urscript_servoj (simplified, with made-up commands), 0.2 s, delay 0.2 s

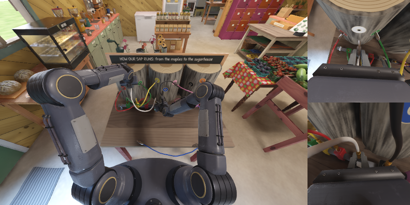R joints -1 65 7 98 -4 -36 151, 629 -20 74, 78 37 -50, 42 -91 0, 12. L joints -15 36 -4 84 -41 42 42, 628 168 270, 49 8 -87, 15 -99 0, 14. Torso joints 562. Base. Head 0 50. Camera 47 0 772, 64 0 -77, 0 -100 0
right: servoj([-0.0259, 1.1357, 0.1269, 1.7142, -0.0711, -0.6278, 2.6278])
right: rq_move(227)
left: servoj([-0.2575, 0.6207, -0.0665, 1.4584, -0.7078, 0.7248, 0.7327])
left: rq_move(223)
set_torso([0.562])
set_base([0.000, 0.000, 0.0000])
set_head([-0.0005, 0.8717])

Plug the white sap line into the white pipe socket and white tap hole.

right: servoj([-0.0268, 1.1288, 0.1327, 1.7268, -0.0628, -0.6397, 2.6177])
right: rq_move(254)
left: servoj([-0.2588, 0.6159, -0.0659, 1.4590, -0.7074, 0.7281, 0.7318])
left: rq_move(255)
set_torso([0.561])
set_base([0.000, 0.000, 0.0003])
